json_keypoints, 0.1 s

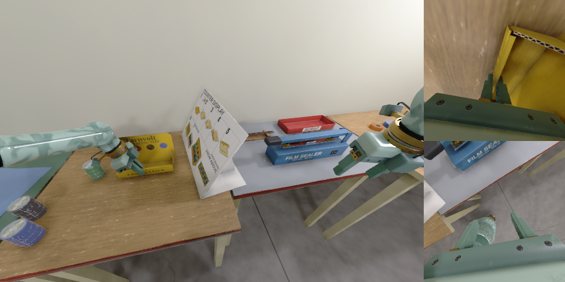R 369 -386 1072, 17 -3 -98, -17 -99 0, 70. L 553 270 888, 3 -35 -94, 99 13 -1, 8. Base. Camera 160 -5 1363, 77 -4 -64, -5 -100 0
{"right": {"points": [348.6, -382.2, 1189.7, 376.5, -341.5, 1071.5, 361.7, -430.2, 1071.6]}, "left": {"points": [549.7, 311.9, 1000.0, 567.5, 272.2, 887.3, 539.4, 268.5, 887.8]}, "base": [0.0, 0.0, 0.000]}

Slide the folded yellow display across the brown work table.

{"right": {"points": [348.3, -382.4, 1189.7, 376.3, -341.6, 1071.4, 361.4, -430.3, 1071.5]}, "left": {"points": [550.7, 312.2, 999.4, 565.1, 271.9, 886.9, 545.3, 269.3, 887.1]}, "base": [0.1, -0.1, 0.000]}
